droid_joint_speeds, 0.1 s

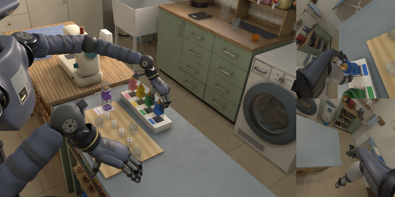R joints 41 74 -13 118 72 -90 31, 474 -384 379, 0 0 -100, 100 0 0, 96, tips 15 -12 123, 21 106 124, 4 106 125, -13 107 122, -28 104 102. L joints 72 43 -81 66 96 -47 -28, 668 257 142, 0 1 -100, -73 68 1, 53, tips 15 -13 124, 24 -81 125, 6 -81 125, -10 -40 60, -22 -39 55. Torso joints 818. Base. Camera 506 -902 987, 7 82 -57, 100 -6 4

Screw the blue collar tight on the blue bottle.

[-0.03, 0.01, 0.00, 0.03, -0.01, 0.02, 0.02, 0.00, 0.000, 0.000, 0.000, 0.000, 0.000, 0.000, 0.000, 0.000, 0.000, 0.000, 0.000, 0.000, 0.000, 0.000, 0.000, 0.04, 0.11, -0.17, 0.56, -1.60, 0.10, 2.56, 0.45, 0.000, 0.000, 0.000, 0.000, 0.000, 0.000, 0.000, 0.000, 0.000, 0.000, 0.000, 0.000, 0.000, 0.000, 0.000, 0.010, 0.000, 0.000, 0.00]
